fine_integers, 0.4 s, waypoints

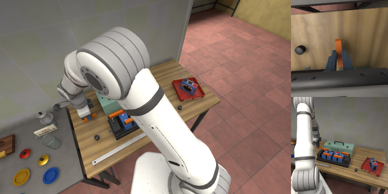R 295 497 795, 0 1 -100, 77 63 1, 13. Base. Head 8 53. Camera -2 161 1410, 60 9 -79, 14 -99 0
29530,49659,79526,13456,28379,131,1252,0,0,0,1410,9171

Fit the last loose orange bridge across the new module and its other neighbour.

31236,44900,87577,13453,28380,125,0,-13,0,0,1387,9160
